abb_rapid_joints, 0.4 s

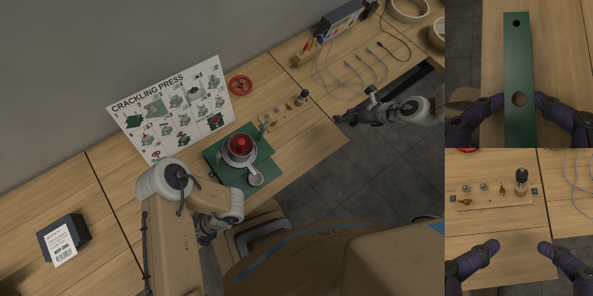R joints 123 71 -122 132 -64 -18 -128, 399 -369 201, 50 5 -87, 10 -100 0, 44, tips 0 -31 146, 0 30 147. L joints 90 -2 -137 120 -69 -5 42, 200 263 16, -11 44 -89, 97 23 0, 27, tips 0 23 145, 0 -21 146. Torso joints 513. Base. Camera 208 169 855, 31 -13 -94, -34 -94 1
T_ROB_R: MoveAbsJ [123.2,70.6,-122.1,132.1,-63.7,-17.7,-128.3], vmax, fine, tool0;
T_ROB_R: g_MoveTo 43.8;
T_ROB_R: Set_thumb [0.0,-30.6,145.8];
T_ROB_R: Set_index [0.0,29.8,146.6];
T_ROB_L: MoveAbsJ [90.3,-1.9,-136.9,119.9,-68.9,-4.7,42.1], vmax, fine, tool0;
T_ROB_L: g_MoveTo 27.0;
T_ROB_L: Set_thumb [0.0,22.6,145.4];
T_ROB_L: Set_index [0.0,-21.0,146.4];
Set_torso [513.2];
Set_base [0.0,0.0,0.0];

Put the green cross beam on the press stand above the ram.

T_ROB_R: MoveAbsJ [123.2,70.7,-122.2,132.2,-63.7,-17.7,-128.5], vmax, fine, tool0;
T_ROB_R: g_MoveTo 44.0;
T_ROB_R: Set_thumb [0.0,-30.4,145.8];
T_ROB_R: Set_index [0.0,30.6,146.6];
T_ROB_L: MoveAbsJ [93.0,-1.4,-134.9,123.2,-69.9,-2.9,43.9], vmax, fine, tool0;
T_ROB_L: g_MoveTo 12.0;
T_ROB_L: Set_thumb [0.0,-13.7,125.6];
T_ROB_L: Set_index [0.0,27.9,112.7];
